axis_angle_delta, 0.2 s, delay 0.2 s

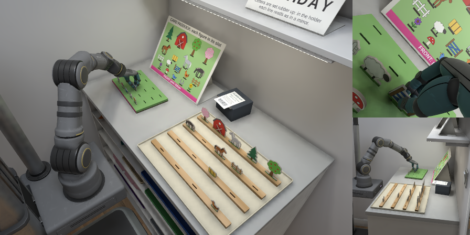R 466 334 41, 7 -3 -100, 100 -4 7, 0, tips 13 34 104, 18 45 105, 4 45 105. Base. Camera 37 -617 769, 43 59 -68, 80 -59 -1

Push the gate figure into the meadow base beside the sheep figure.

position: 0.0 0.0 -0.3; gripper: 0.0; thumb: 0.2 1.3 -0.5; index: -0.1 -0.6 -0.2; middle: 0.0 -0.5 -0.2
base: 0.0 0.0 0.0
